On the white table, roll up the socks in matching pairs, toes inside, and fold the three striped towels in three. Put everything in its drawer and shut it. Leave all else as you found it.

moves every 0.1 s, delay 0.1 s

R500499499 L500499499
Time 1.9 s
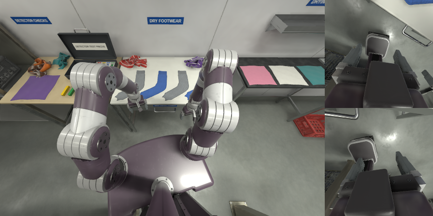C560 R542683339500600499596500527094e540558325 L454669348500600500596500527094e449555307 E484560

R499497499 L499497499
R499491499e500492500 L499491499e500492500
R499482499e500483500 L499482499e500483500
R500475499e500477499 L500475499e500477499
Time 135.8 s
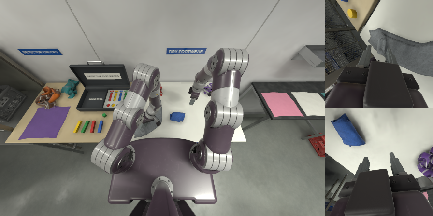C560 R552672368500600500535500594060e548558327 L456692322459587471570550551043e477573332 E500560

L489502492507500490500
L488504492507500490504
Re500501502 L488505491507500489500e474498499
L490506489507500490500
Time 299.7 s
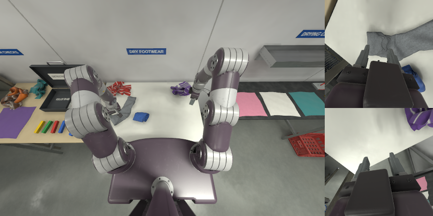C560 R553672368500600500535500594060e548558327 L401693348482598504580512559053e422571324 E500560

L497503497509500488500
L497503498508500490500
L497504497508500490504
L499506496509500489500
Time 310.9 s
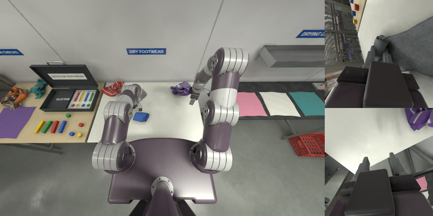C560 R553672367500600500535500594060e548558327 L414700359428554456541584535028e454615342 E500560

L522486514502500497500
L516489509
hold
L500499499501500500500
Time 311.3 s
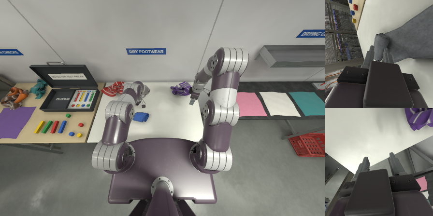C560 R552672367500600500535500594060e548558327 L420696363429556457543582536028e457612342 E500560

hold
hold
hold
hold
L498495499504500496505
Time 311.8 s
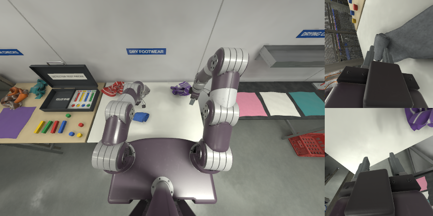C560 R552672367500600500535500594060e548558327 L420696363429556458543582537028e457612342 E500560

L496490499508501492509
L496488498510501490500
L496489497511501490504
L496490497511501490500
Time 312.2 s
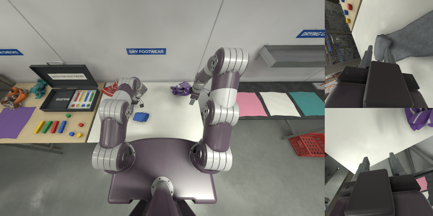C560 R553672367500600500535500594060e548558327 L418692362436570468554570546041e453597340 E500560

L496491497510501490505e488470487
L496492497510501490500e487474485
L496493497510501490504
L496495496510501489500
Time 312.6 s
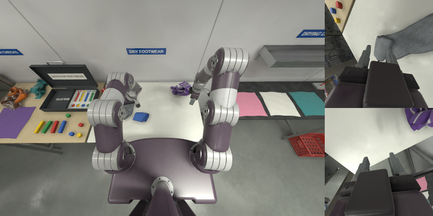C560 R553672367500600500535500594060e548558327 L417689362447582481564554555050e448585334 E500560

L495496496510501489505
L494497496510500489500
L494498495510499488505
L494499495510499487500
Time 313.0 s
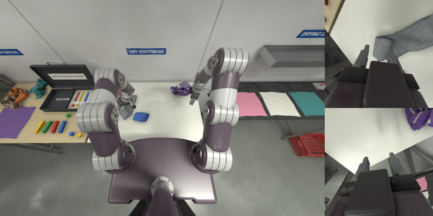C560 R553672367500600500535500594060e548558327 L414689360461592494571534561060e441577328 E500560

L494500495510499486505
L494501493510499486500
L494500492510498487505
L494500493510498487500
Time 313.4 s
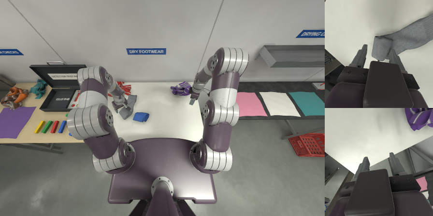C560 R553672367500600500535500594060e548558327 L412689358480598507575510566070e432571323 E500560

L493501494510499487505
L491501495508499490500
L494502495506499493500
L497503494505500493500
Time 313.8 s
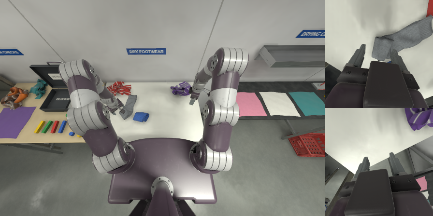C560 R553672368500600500535500594060e548558327 L409689356494598519573492567075e421567327 E500560

L500503494505500493500
L500501495503500495500
hold
hold
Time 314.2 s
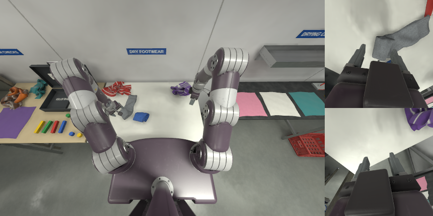C560 R553672368500600500535500594060e549558327 L408690355501597523573483567075e416567327 E500560

hold
L501499499
L501500499501500500481
L505512499502501499500
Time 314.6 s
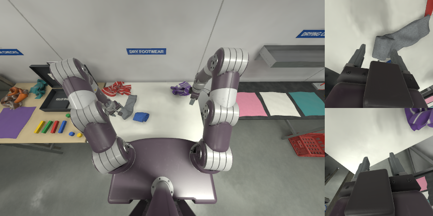C560 R553672367500600500535500594060e548558327 L408690355501597524573483567075e416567327 E500560

L510528500502503498480
L509531501502503497500
L505525500503502498500
L502517499503500498500
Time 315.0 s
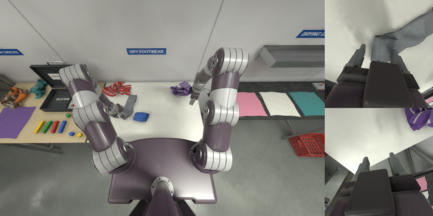C560 R553672367500600500535500594060e548558327 L411702355505596526574479563055e413578331 E500560

L501512498
L501506499501500499500
L501504499
hold
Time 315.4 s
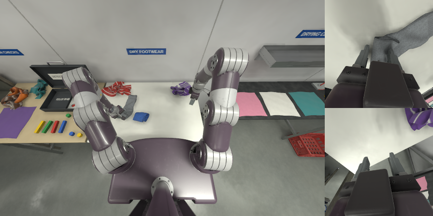C560 R552672368500600500535500594060e548558328 L411704356506596528574477563054e412581332 E500560

hold
hold
hold
L502504500502500498489
L504504501503500496480
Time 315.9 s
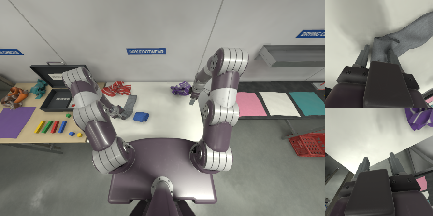C560 R552672368500600500535500594060e548558328 L411704356506596528574476563045e412581332 E500560

L504503502504500495500
L504502502504500495490
L504502503504500495490
L504501502505500495490
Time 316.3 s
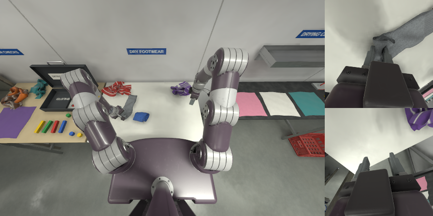C560 R553672368500600500535500594060e548558328 L413704357513594533572469562026e409582331 E500560

L504501502505500495490
L504501502505500494490
L503500501505500494491
L502499500505500495491
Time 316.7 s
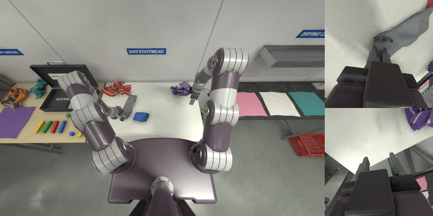C560 R553672368500600500535500594060e548558327 L414704358521589540569457559013e406584329 E500560

L501500499503500497494
L501500499501500498494
L501500499500500499494
hold
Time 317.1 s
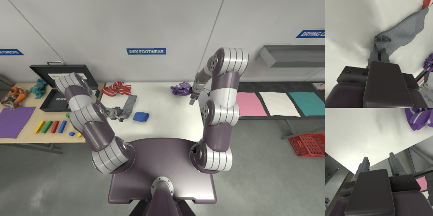C560 R553672368500600500535500594060e548558327 L414704358523588542568455558011e404585329 E500560

hold
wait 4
Re499501501 Le505502495
hold
Le509502492
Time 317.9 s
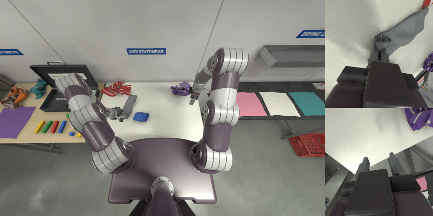C560 R553672368500600500535500594060e548558327 L414704358523588542568455558011e405585327 E500560

Re499501501 Le509503490
Re499501501 Le512504486
Re499501501 Le511504487
Le510503490
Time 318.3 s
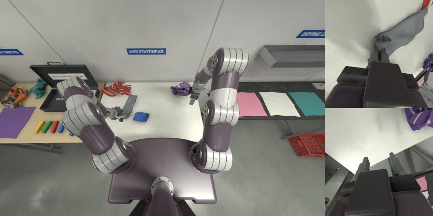C560 R553672368500600500535500594060e548558328 L414704358523588542568455558011e408586322 E500560

Re500500500 Le509504489
Le511504488
Re500500500 Le510505487
Re499500500 Le511506487
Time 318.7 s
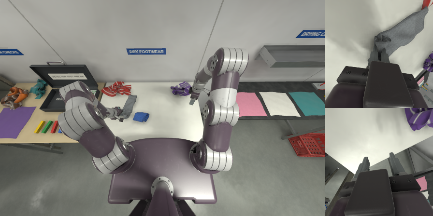C560 R553672368500600500535500594060e548558327 L414704358523588542568455558011e412587317 E500560

Re500500500 L501500497e510506486
L495500482498499502500e504502482
L487499464497499504500e498495476
L484497458497498504500
